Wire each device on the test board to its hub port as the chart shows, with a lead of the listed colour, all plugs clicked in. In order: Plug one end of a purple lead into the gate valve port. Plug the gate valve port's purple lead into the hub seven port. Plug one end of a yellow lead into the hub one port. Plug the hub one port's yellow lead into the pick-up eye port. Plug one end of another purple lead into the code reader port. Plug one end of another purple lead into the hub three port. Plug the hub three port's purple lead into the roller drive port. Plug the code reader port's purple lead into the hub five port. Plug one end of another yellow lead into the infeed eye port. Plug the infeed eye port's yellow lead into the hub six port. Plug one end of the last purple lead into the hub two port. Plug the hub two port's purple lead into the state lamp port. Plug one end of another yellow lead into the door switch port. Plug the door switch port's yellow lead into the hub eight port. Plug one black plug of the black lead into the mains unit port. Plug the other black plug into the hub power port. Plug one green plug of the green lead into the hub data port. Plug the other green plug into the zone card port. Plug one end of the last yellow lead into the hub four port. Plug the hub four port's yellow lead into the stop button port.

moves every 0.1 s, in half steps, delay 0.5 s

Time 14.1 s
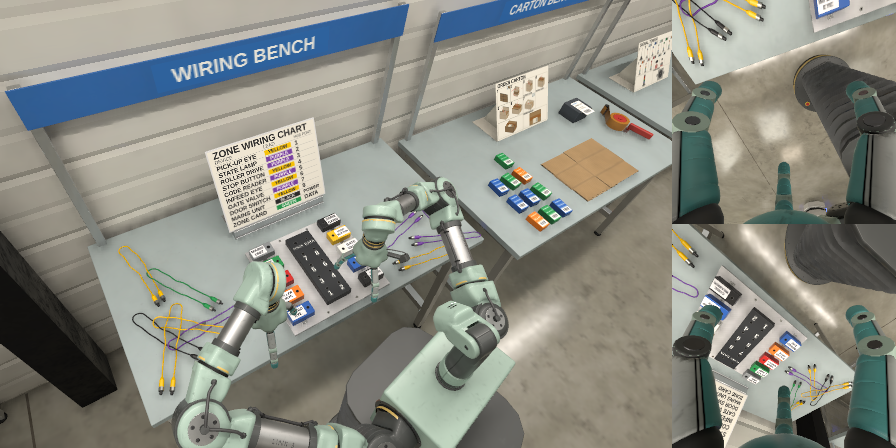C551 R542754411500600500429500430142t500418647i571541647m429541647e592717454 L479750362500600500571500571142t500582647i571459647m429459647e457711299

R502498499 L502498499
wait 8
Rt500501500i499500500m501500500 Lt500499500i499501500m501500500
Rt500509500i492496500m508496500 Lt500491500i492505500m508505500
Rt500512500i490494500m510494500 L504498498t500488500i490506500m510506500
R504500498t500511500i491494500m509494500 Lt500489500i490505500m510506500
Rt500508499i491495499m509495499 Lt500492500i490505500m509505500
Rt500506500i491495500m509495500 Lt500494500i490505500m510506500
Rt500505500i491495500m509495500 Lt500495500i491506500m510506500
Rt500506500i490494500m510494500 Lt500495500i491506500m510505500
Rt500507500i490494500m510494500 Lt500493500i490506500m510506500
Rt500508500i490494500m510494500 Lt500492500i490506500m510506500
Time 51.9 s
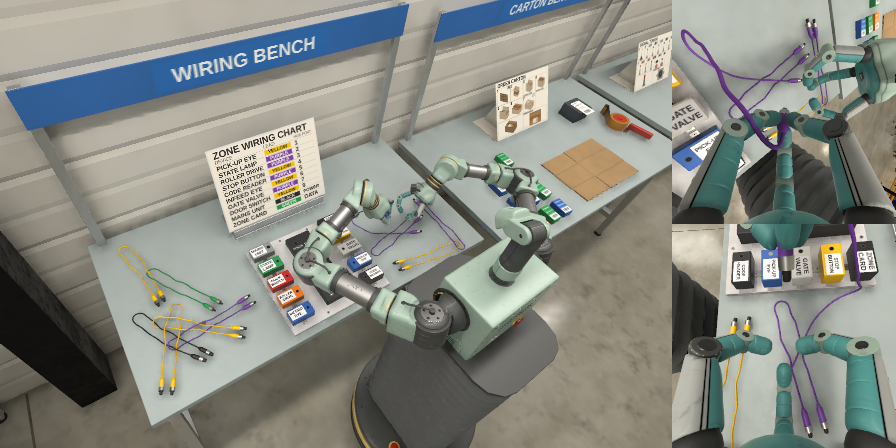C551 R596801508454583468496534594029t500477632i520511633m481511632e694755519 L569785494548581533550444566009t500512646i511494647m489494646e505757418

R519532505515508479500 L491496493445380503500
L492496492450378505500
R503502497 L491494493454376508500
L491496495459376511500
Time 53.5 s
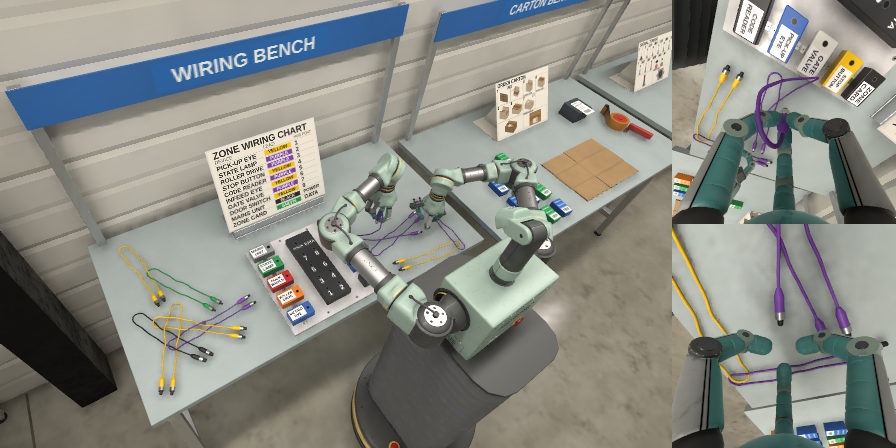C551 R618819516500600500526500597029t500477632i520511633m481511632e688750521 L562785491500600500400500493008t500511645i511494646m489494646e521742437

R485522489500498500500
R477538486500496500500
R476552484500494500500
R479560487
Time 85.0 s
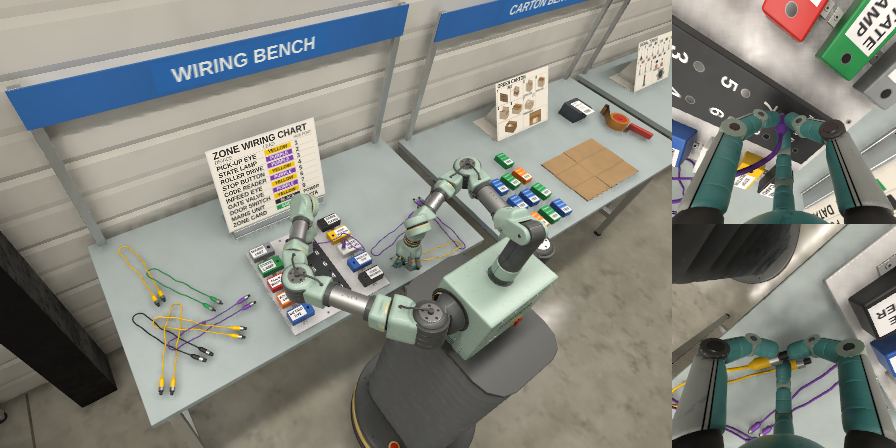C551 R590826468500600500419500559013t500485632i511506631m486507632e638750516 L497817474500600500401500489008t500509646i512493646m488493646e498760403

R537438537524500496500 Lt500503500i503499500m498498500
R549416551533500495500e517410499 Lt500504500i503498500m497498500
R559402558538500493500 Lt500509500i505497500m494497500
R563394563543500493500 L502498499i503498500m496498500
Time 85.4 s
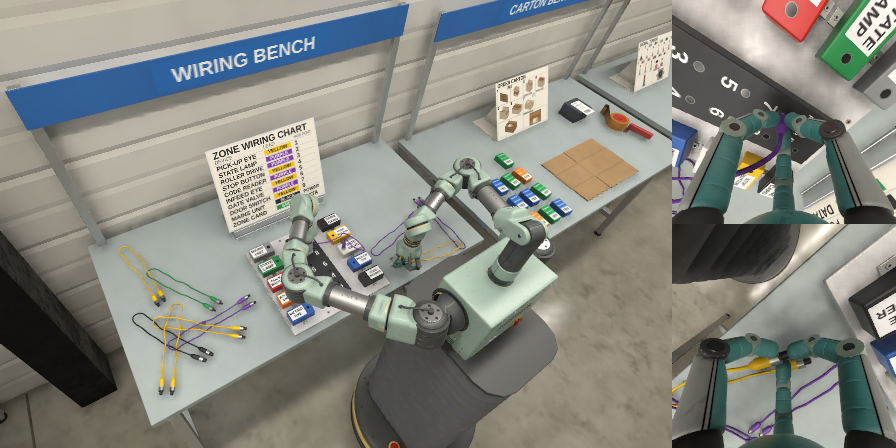C551 R591826468500600500419500559013t500485632i511506631m486507632e638750516 L497817474500600500401500489009t500510646i512493647m488493646e497760403

R564392565543500493500t500509494i498497498m508491492 L502494499m498499500
R556390568544500492500i497496497m510490490 L504482498
R548390573543500493500t500510493i495495496m511489490 L504468498
R541390578544500492500t500511492m511488489 L504450498
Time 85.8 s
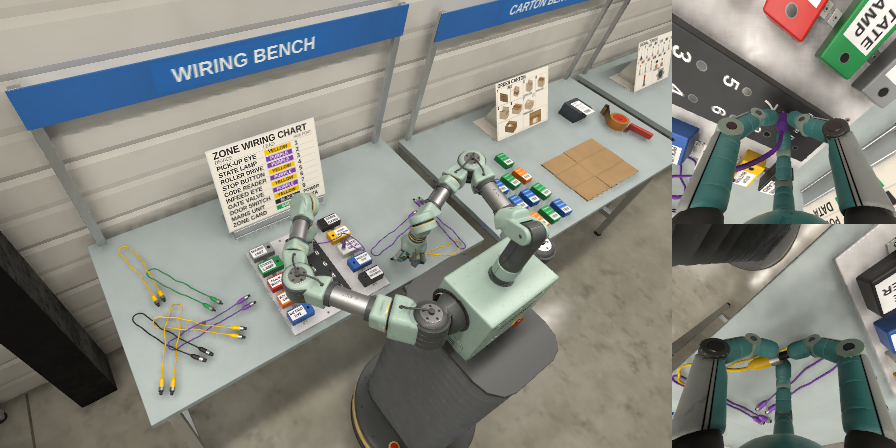C551 R596816474502599513419494558013t500485632i511506631m486507632e640737517 L497816474500600500401500489017t500514647i516491647m485491646e497759403

R536392581544502492500t500508495i499498500m508491493 L501436497
R533390579544502492500t500507495i500499500m508491492 L501420497
R531388576544502492500t500508495e538404456 L501410497
R528380567543500493500t500509494i498498498 L502410499
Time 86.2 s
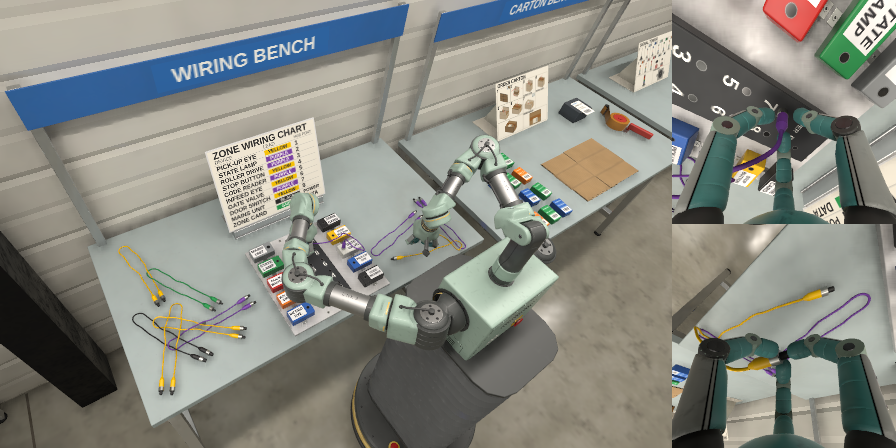C551 R605800485505594535418484555013t500485632i511506631m486507632e645718514 L497815474500600500401500489026t500521647i518490647m482489646e497758403

R528376558543500493500t500508495i499498499 L504422498t500504500i504498500m497498500
R526372548544500492500 L504444498
R528370542544500492500 L504466498
R531368537544500492500
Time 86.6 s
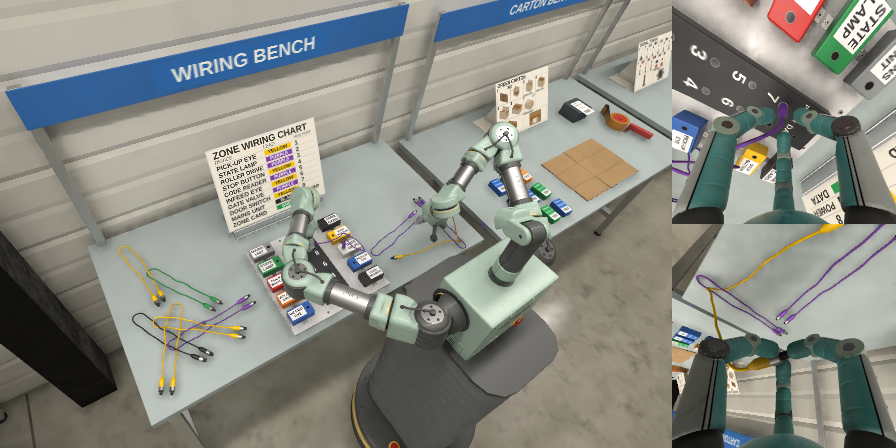C551 R609786496508585553418475551013t500485632i511506631m486507632e650705509 L497807474500600500401500489026t500521647i518490647m482489646e497754403

R532366536544500492500e545422425 Lm499500500
R536368535543500493500
R540370533541502494500
R542380524535502496500
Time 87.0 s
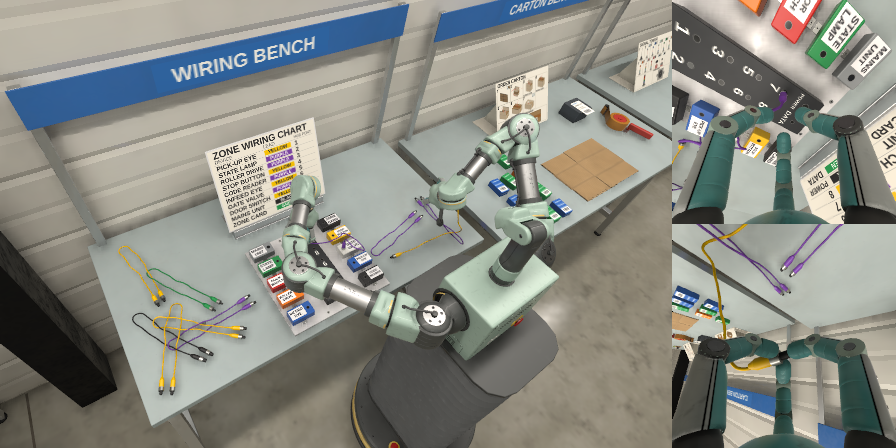C551 R614765508510568572417466544013t500485632i512506631m486507632e658686498 L497794474500600500401500489032t500525647i521488647m480488646e497745404

R544388512527502497500
R545400494518500497500
R547410483
R545416477
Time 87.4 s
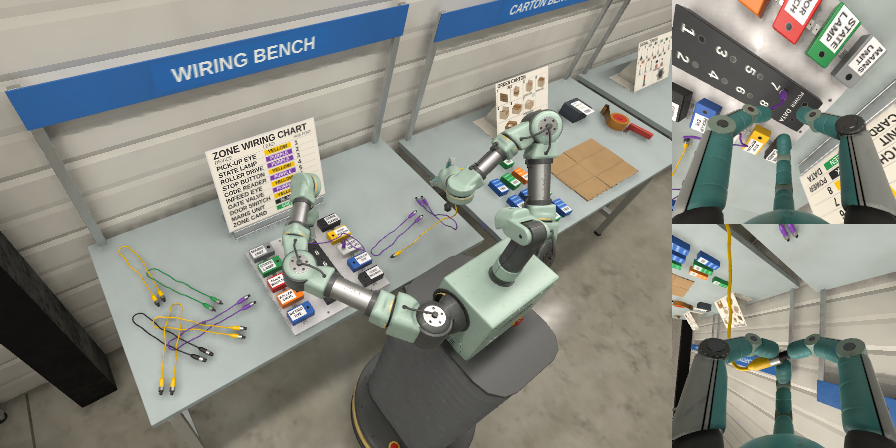C551 R618744514512550586415460535013t500485632i512506631m486507632e666674486 L497793474500600500401500489034t500525647i522488647m479488646e497745404

R536418478e567486459
R526420485
R514420492
R507420497e531498481
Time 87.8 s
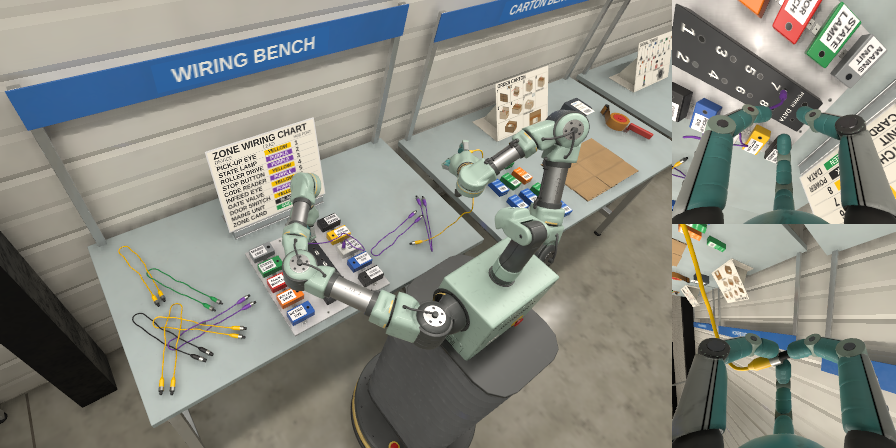C551 R624729517514538592415457530013t500485632i512506631m486507632e674669478 L497793474500600500401500489034t500525647i522488647m478488646e497745404

R503422497e523502493
R501434497e514506503
R501456497e505504507
Re500502506
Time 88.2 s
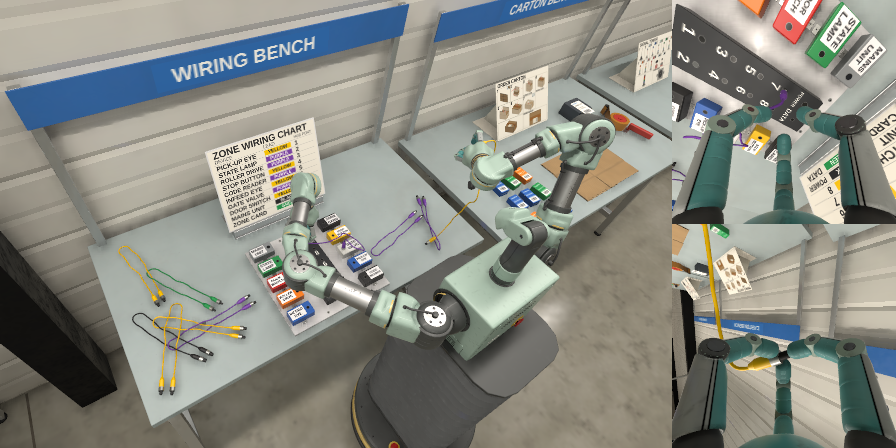C551 R630716514514536592414457529013t500485632i512506631m486507632e685666470 L497793474500600500401500489034t500525647i522488647m478488646e497745404

R502490499
hold
hold
hold
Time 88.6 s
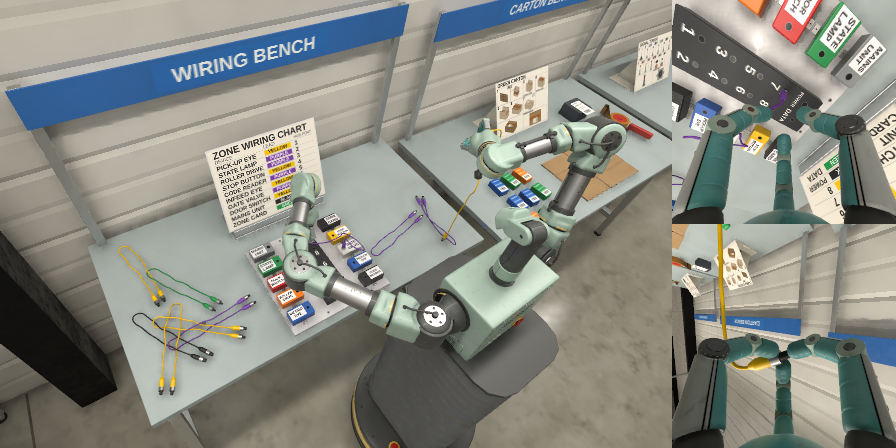C551 R630704513514536592414457530013t500485632i512506631m486507632e691666468 L497793474500600500401500489034t500525647i522488647m478488646e497745404

hold
hold
hold
hold
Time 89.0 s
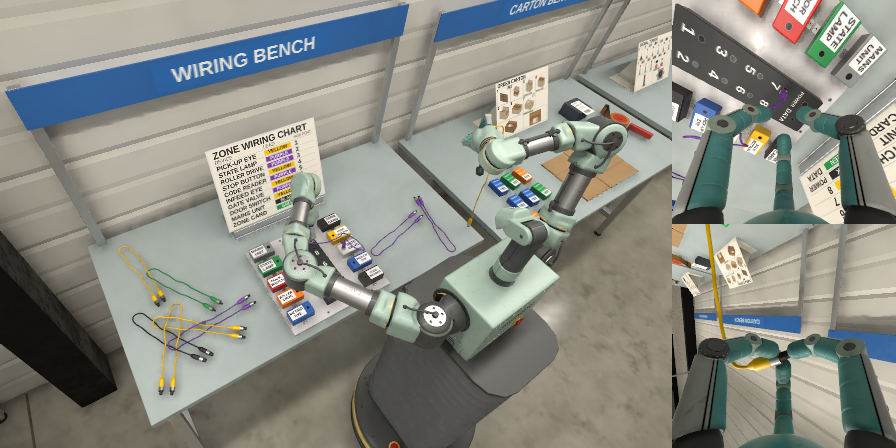C551 R630702514514536592415457530013t500485632i512506631m486507632e691666468 L497793474500600500401500489034t500525647i522488647m478488646e497745404

hold
hold
hold
hold
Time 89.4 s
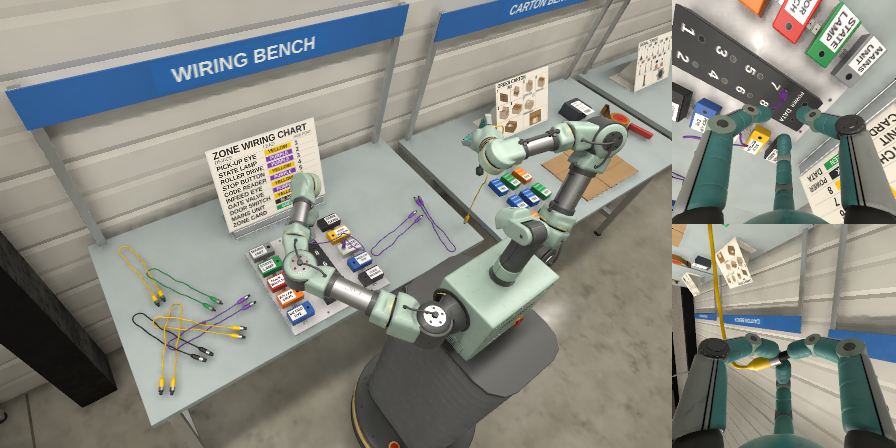C551 R630702514514536592415457530013t500485632i512506631m486507632e691666468 L497793474500600500401500489034t500525647i522488647m478488646e497745404

hold
hold
hold
hold
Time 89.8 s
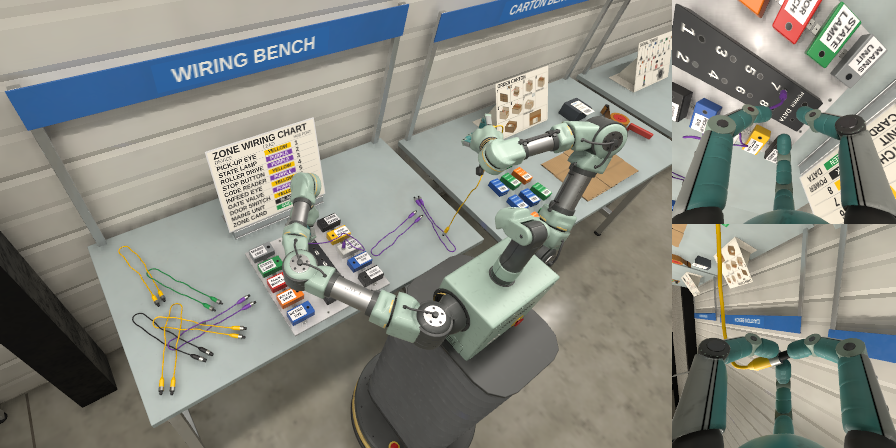C551 R630702514514536592415457530013t500485632i512506631m486507632e691666468 L497793474500600500401500489034t500525647i522488647m478488646e497745404

Ri500498500
hold
hold
hold
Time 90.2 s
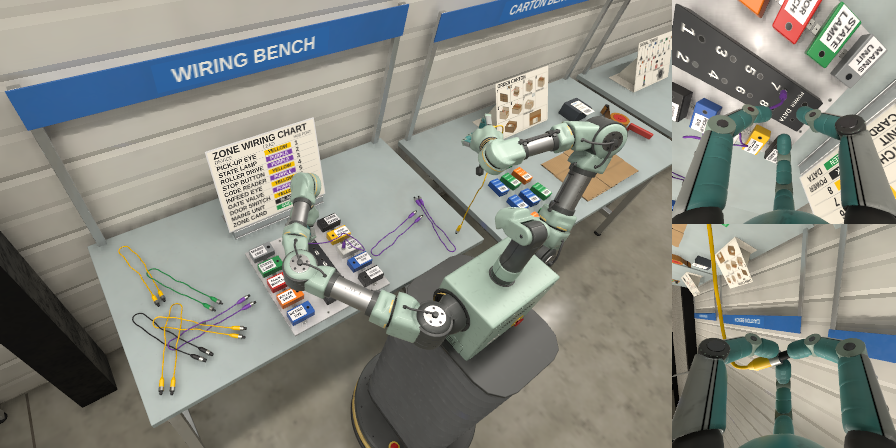C551 R630702514514536592415457530013t500485632i512506631m486507632e691666468 L497793474500600500401500489034t500525647i522488647m478488646e497745404

hold
hold
hold
hold
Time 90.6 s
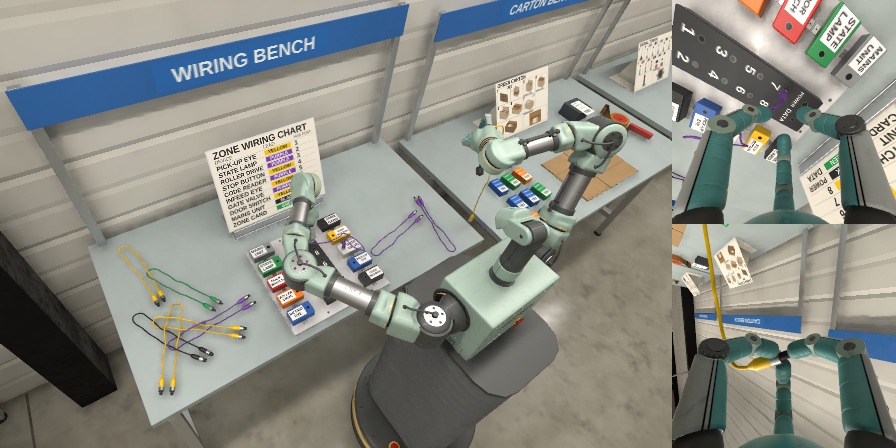C551 R630702514514536592415457530013t500485632i512506632m486507632e691666468 L497793474500600500401500489034t500525647i522488647m478488646e497745404

hold
hold
hold
hold
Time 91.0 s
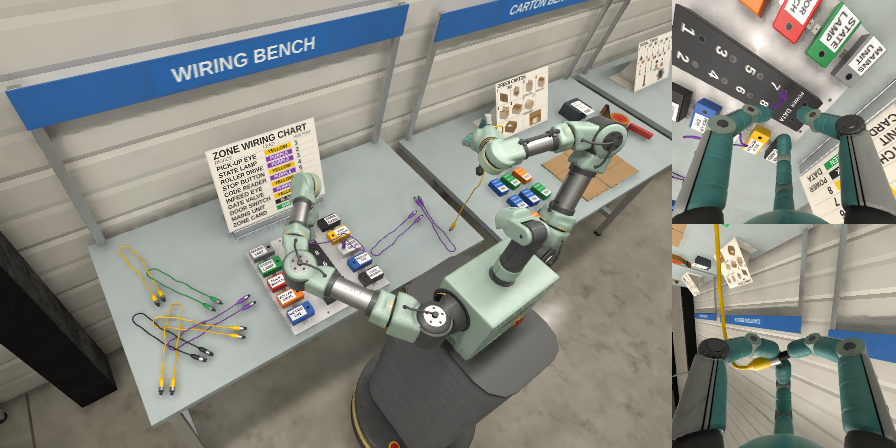C551 R630702514514536592415457530014t500485632i512506632m486507632e691666468 L497793474500600500401500489034t500525647i522488647m478488646e497745404

hold
hold
hold
hold
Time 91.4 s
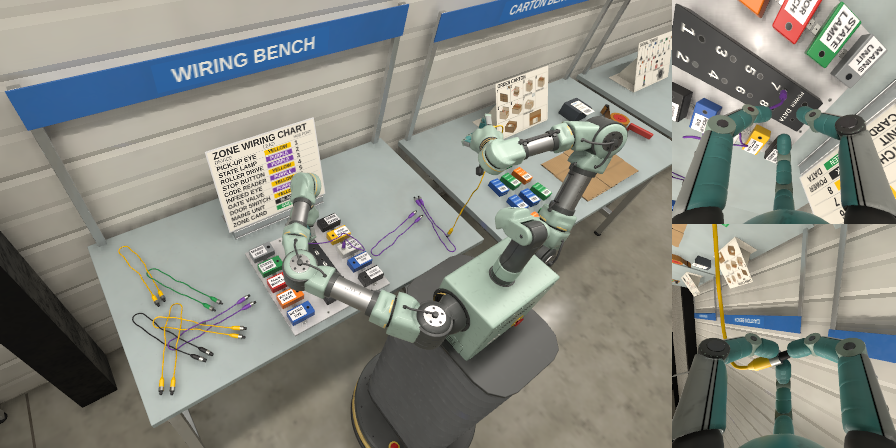C551 R630702514514536592415457530014t500485632i512506632m486507632e691666468 L497793474500600500401500489034t500525647i522488647m478488646e497745404

hold
hold
hold
hold
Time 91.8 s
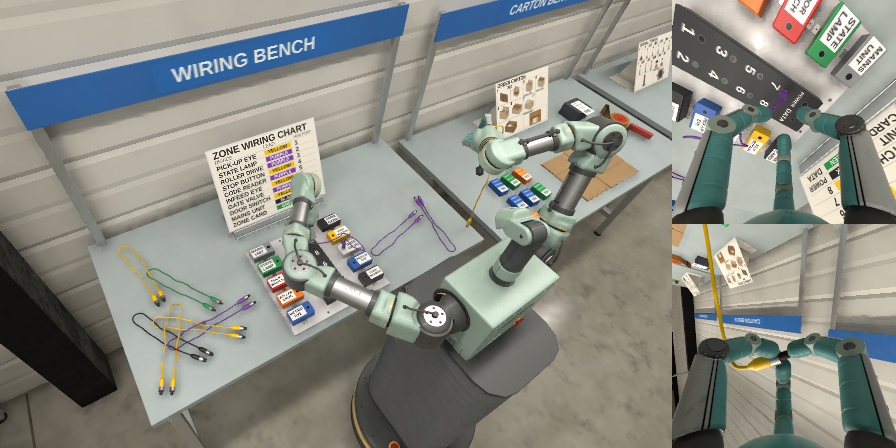C551 R630702514514536592415457530014t500485632i512506632m486507632e691666468 L497793474500600500401500489034t500525647i522488647m478488646e497745404

hold
hold
hold
hold
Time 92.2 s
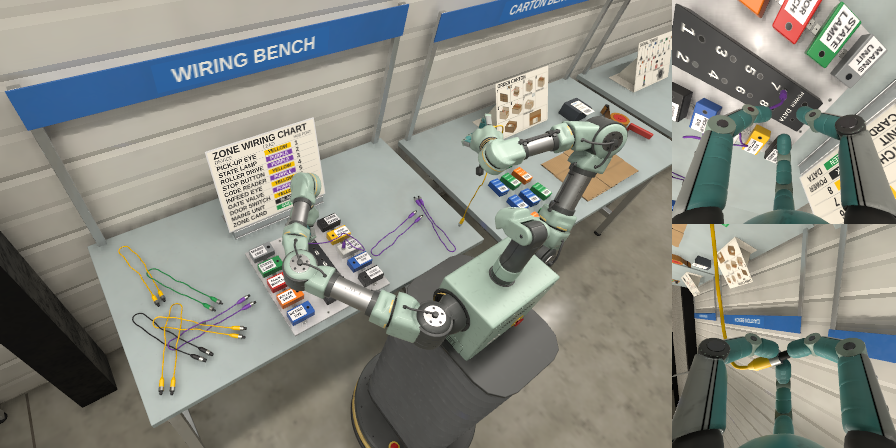C551 R630702514514536592415457530014t500485632i512506632m486507632e691666468 L497793474500600500401500489034t500525647i522488647m478488646e497745404

hold
Ri498499499
hold
R499496498500500504500
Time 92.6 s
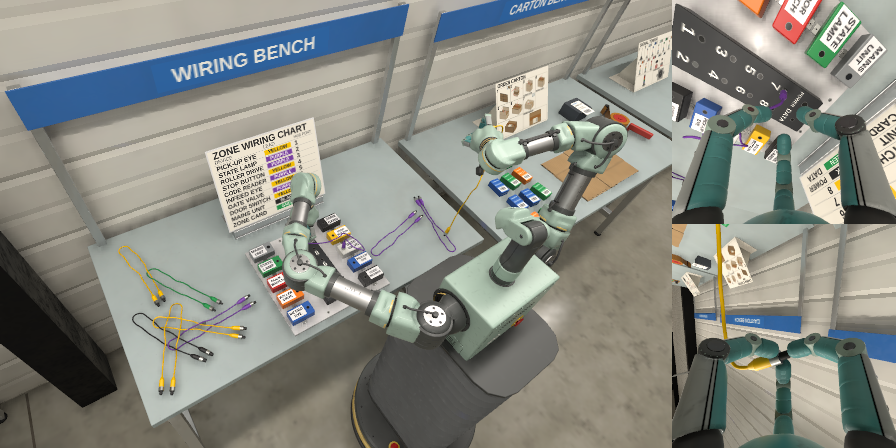C551 R630702514514536592415457530014t500485632i512506632m486507632e691666468 L497793474500600500401500489034t500525647i522488647m478488646e497745404

R492494497498502510500
R473490498494504522500
R450482499488508540500
R426476500483512557500m509491492
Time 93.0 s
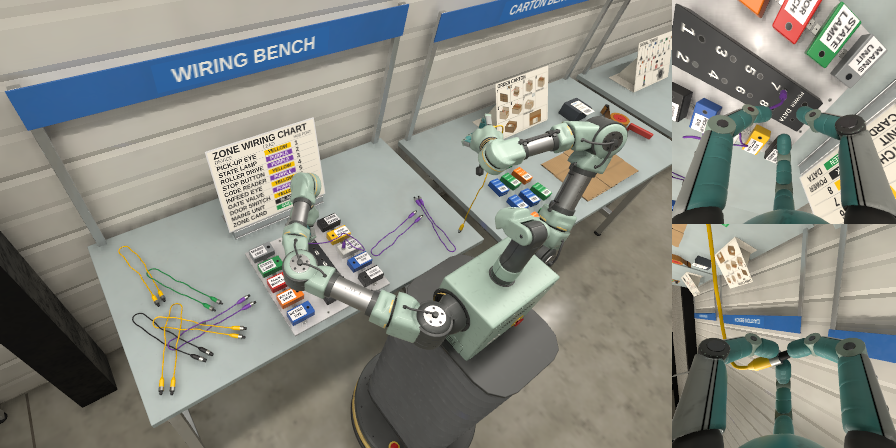C551 R630702514514536592415457530014t500485632i512506632m486507632e691666468 L497793474500600500401500489034t500525647i522488647m478488646e497745404

R410470498478516568500t499509494i497498498m510490491
R404470499474518573500t499510493i495497496m511489489
R402472498473520572500t499511493i494496496m512489489
R415490498477520564500
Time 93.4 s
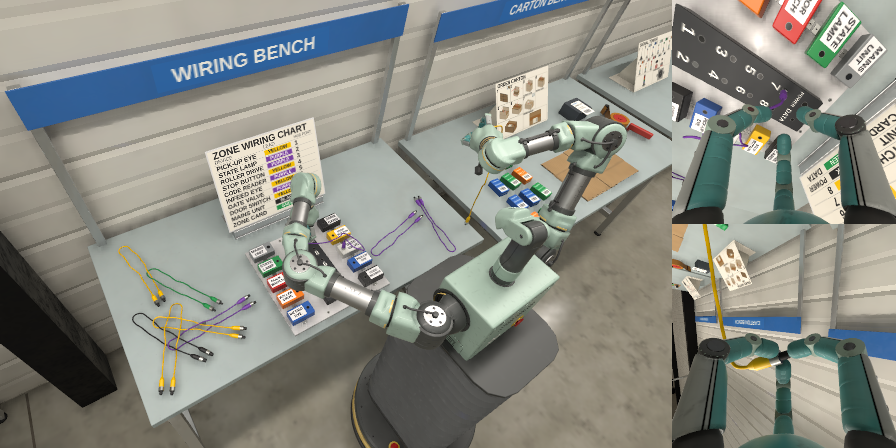C551 R629702513513538592417454531013t500485632i512506632m486507632e690666468 L497793474500600500401500489034t500525647i522488647m478488646e497745404

R435514499479516550500t499510493i496497497m512488488
R458548498486512534500e463532557
R478576498
R493594499
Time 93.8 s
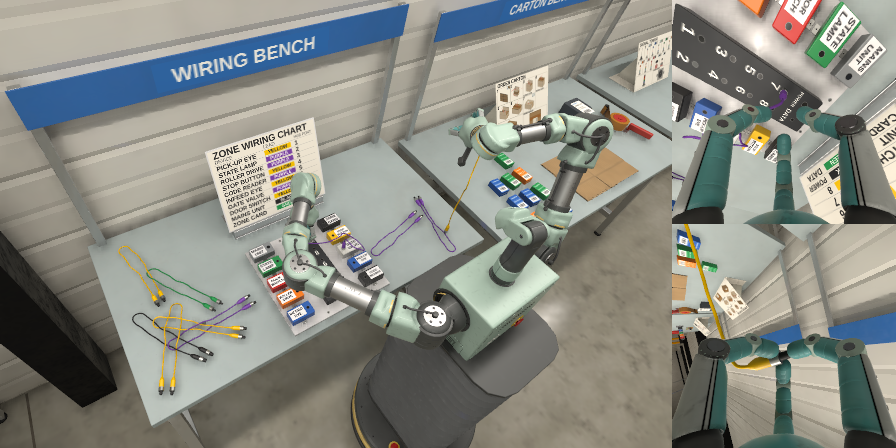C551 R614698513504552585441432544013t500485632i511506631m486507632e680667475 L497793474500600500401500489034t500525647i522488647m478488646e497745404

R499604498499502507500t499507495i499499500m509490491 L504496498500502500500
R496606495491508519500t500506496i500500501m508491492 L515494500503514497500
R490608491480516536500t500507495m509491492 L529490503510532492500
R479606487465530556500i499499499e482588592 L552482506517558484500
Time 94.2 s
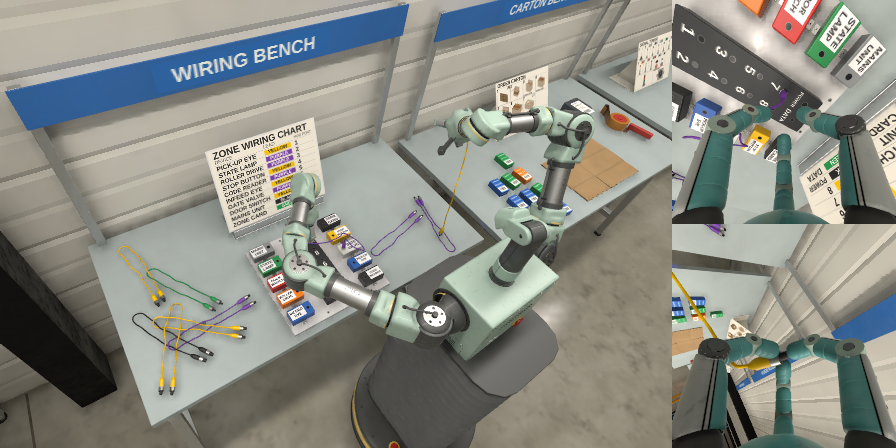C551 R604700513497561580463426555013t500485632i511506631m486507631e675670480 L497793474500600500401500489034t500525647i522488647m478488646e497745404

R474606485454540573500 L574476511526582479500
R469604483443552582500t500508495i497498498m509490491e492586575 L589472515533600475500e495526489
R466604481437558583500t499509494i496497497m511490490e489638600 L598470516540610477500
R466604480431564578500t499510493i494496496m512489489e485650595 L602468516547614478500
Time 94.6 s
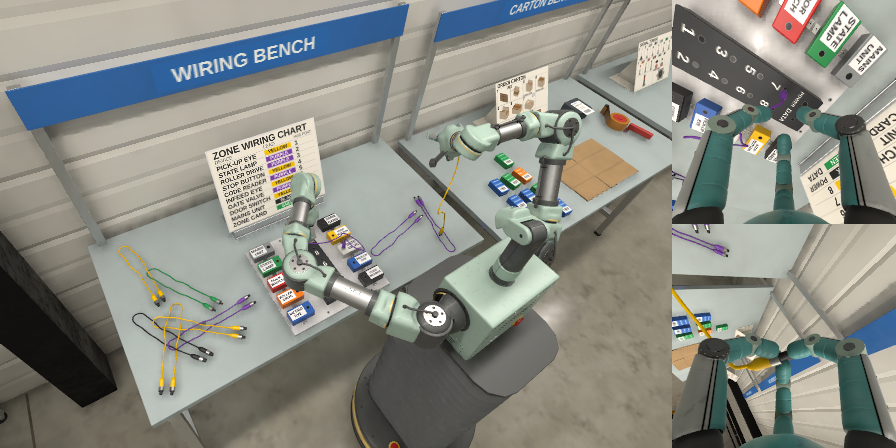C551 R602715513496562578468425558013t500485632i512506632m486507631e672675488 L497793474501600500400501490034t500525647i522488647m478488646e497745404

R466606480427568574500e485678599 L603468514553614482500
R467606483424572566500i495497497 L602470516559610486500
R464606482421572561500 L602468516564608488500
R466606480418574553500 L604470515570604492500
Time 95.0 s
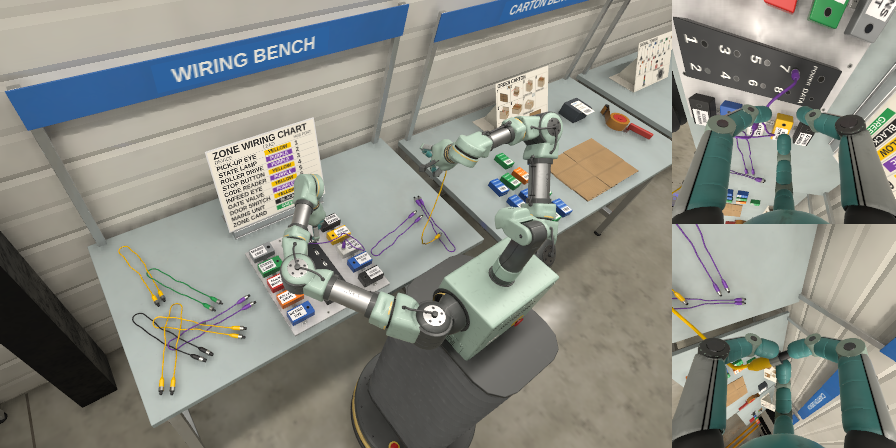C551 R597734510484576564510437577013t500485632i512506631m486507631e670692504 L508790477514599510406510534034t500525647i522488647m478488646e496748401

R464606480415576546500 L604468515576602495500
R464606480412576539500 L604470515582598499500
R464606480409576531500m512488488 L604470515585594502500
R464608480405576522500 L603474518591588506500
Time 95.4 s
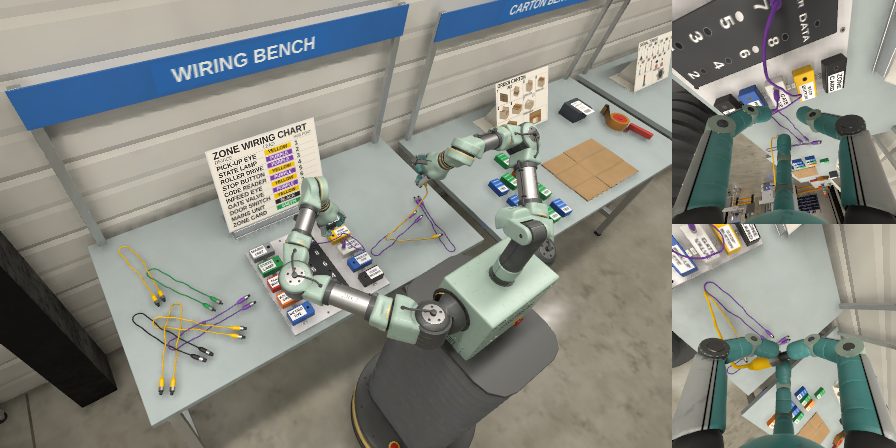C551 R591751507471587539556482581013t500485631i511506631m486507631e668718517 L524786480533592523443500582034t500525647i522488647m478488646e495753399

R464608480405574516500e496676484 L601478519594584508500
R462608481403574506500 L592492523594576508500
R462608481402570499500t499510494i496498498m511488489 L582506525589566511500
R464598482409562494500 L561514522573550509500
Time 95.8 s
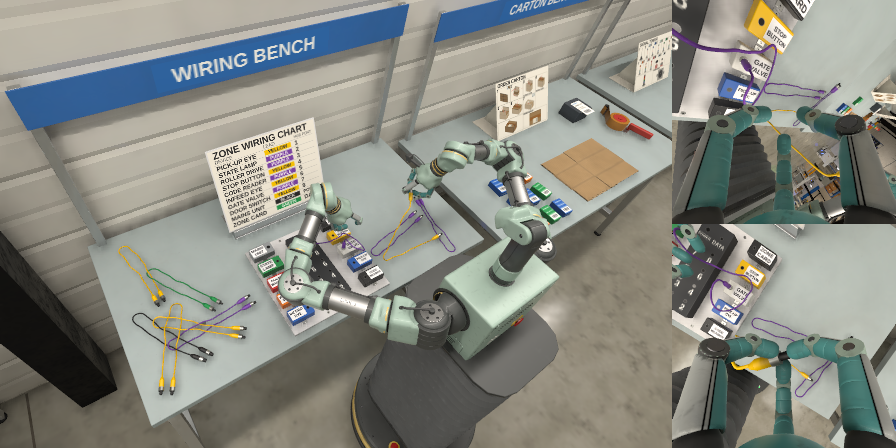C551 R586765504461590516579525556013t500485631i511506631m486507631e668737522 L538781482548581533486470594034t500525647i522488647m478488646e496758399

R472584484422552494500 L541514515551532507500
R480558489446536494500 L523506508529518503500
R490534491468522496500i497498498 L510502502
Rt500507496i500499500m508491493
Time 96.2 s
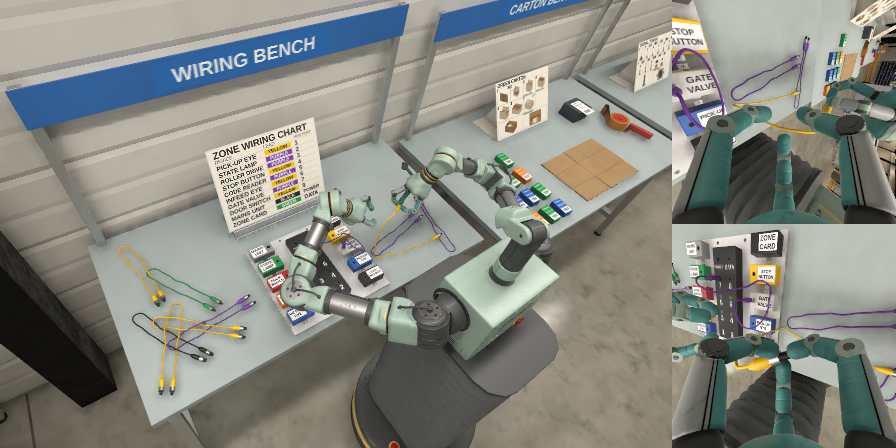C551 R580782500453587488588548502013t500485631i511506631m486507631e668763521 L554778486563565542527430566034t500525647i522488647m478488646e498768399

R498504496
Rm509491492 L502498499
hold
R501498497500500500500
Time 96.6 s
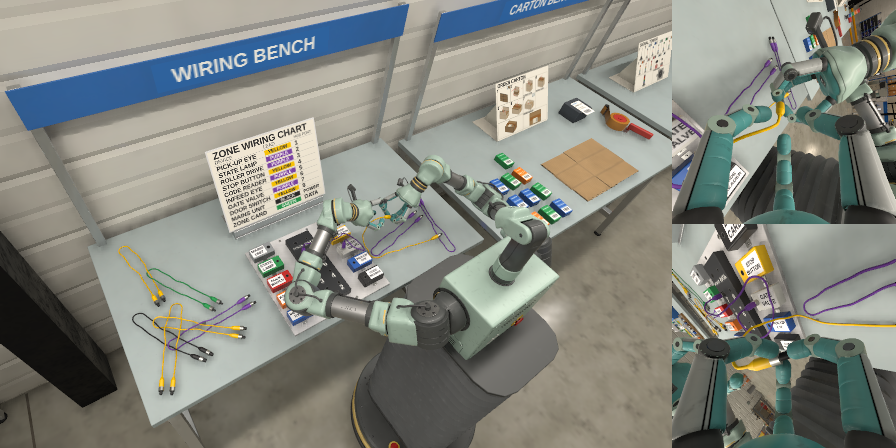C551 R574797497448578465582534455013t500485631i511506631m486507631e667784514 L562780490571553547542415532034t500525647i522488647m478488646e501777400

hold
hold
hold
hold
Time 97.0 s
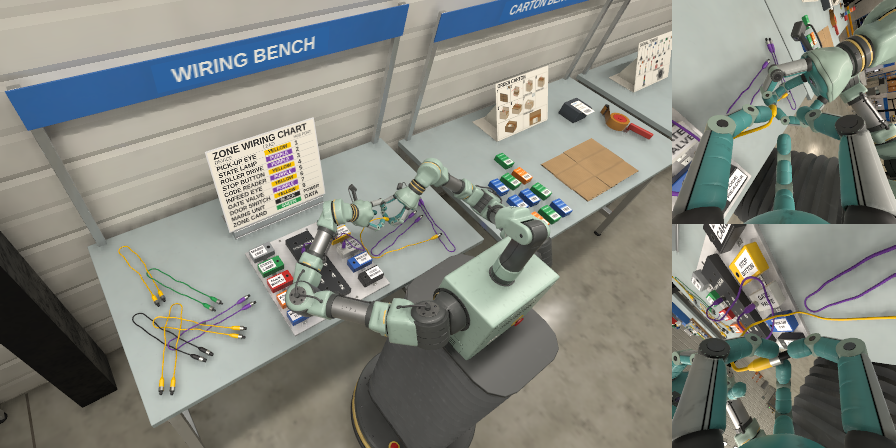C551 R574798497448577463581532451013t500485632i512506632m486507631e667785514 L562780490571552547542415530034t500525647i522488647m478488646e501777400

L501498497
L500498496
hold
R501496497
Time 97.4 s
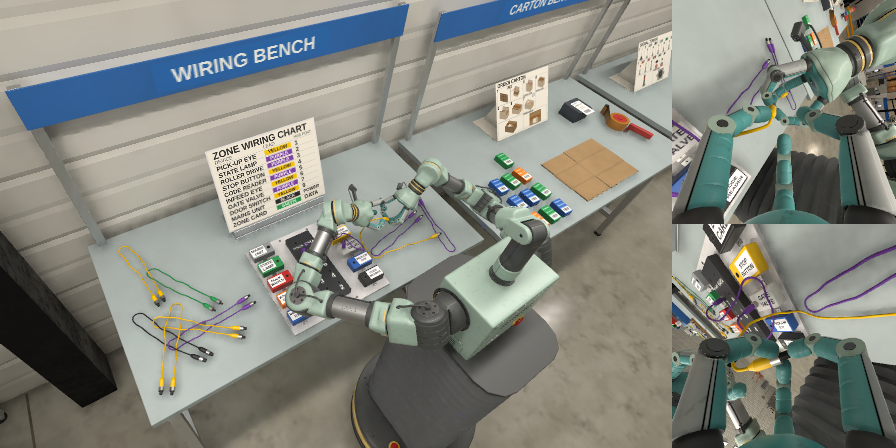C551 R574798497448577463581532451013t500485632i512506632m486507631e667785514 L563780490571552547542415530034t500525647i522488647m478488646e501777400

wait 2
L504500500
L508504503497500503500
Ri498500499 L517516510494502507500
L526526515491504510500
L534534519489504511500
L533540517491504510500
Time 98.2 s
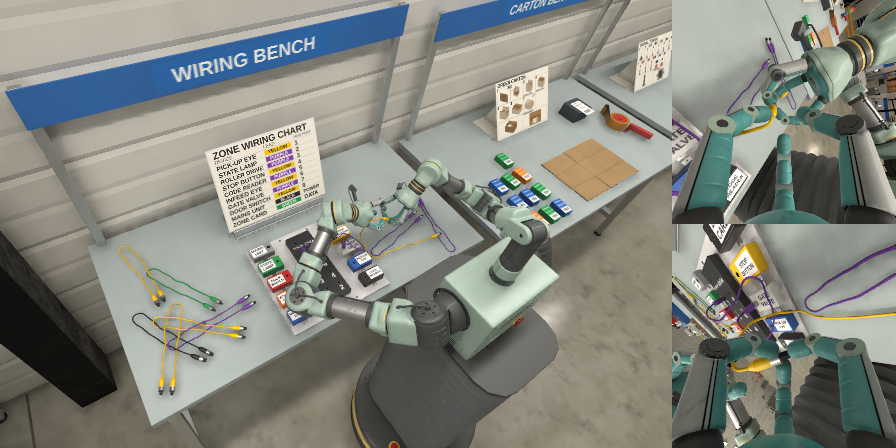C551 R574798497448577463581532451013t500485632i512506632m486507631e667785514 L562780490571552547542415530034t500525647i522488647m478488646e501777400

L527540513492502508500
L520536507
L512528504
L509520501
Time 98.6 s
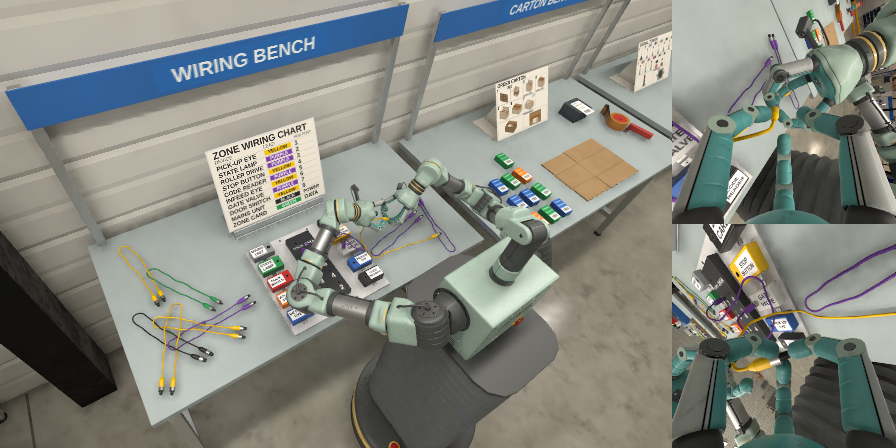C551 R574798497448577463581532451013t500485632i512507632m486507631e667785514 L565783491570556544545417532034t500525647i522488647m478488646e502776403

hold
hold
hold
Lt500495500i496502500m503502500
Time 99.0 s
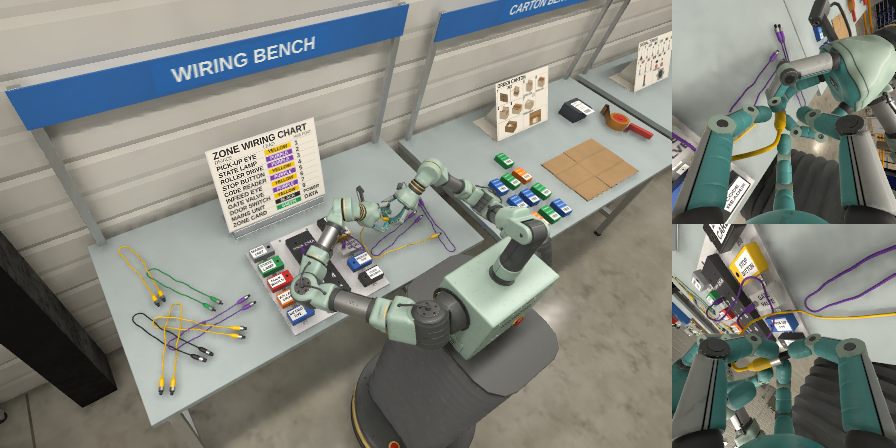C551 R574798497448577463581532451013t500485632i512507632m486507631e667785514 L569790494569560541549420535034t500525647i522488647m478488646e504777407

Li495503500m504502500
Lt500495500i495503500m504502500
Lt500495500i495503500m504502500
Lt500495500i495503500m504502500
